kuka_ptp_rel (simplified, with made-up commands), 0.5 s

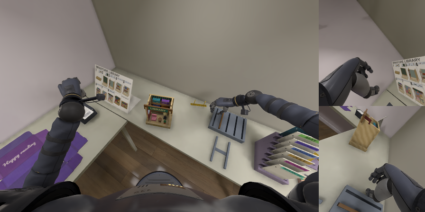R joints 62 65 -86 76 122 -47 -69, 534 -379 129, 0 1 -100, 52 85 1, 24, tips 15 27 124, 21 67 125, 4 66 125, -13 67 122, -28 69 109. L joints 2 37 0 132 -19 -69 49, 529 398 351, 62 35 -70, -61 -35 -71, 28, tips 14 -18 124, 15 -76 126, 6 -44 74, -10 -40 66, -21 -39 60. Torso joints 797. Base. Head 0 52. Camera 125 0 722, 61 0 -79, 0 -100 0

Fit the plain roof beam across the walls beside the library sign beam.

R: PTP_REL {A1 -3.06, A2 -6.56, A3 2.21, A4 -24.25, A5 10.23, A6 -14.33, A7 -25.23}
R: GRIP(24.5)
L: PTP_REL {A1 -0.06, A2 0.03, A3 0.07, A4 0.10, A5 0.03, A6 -0.03, A7 0.00}
L: GRIP(27.3)
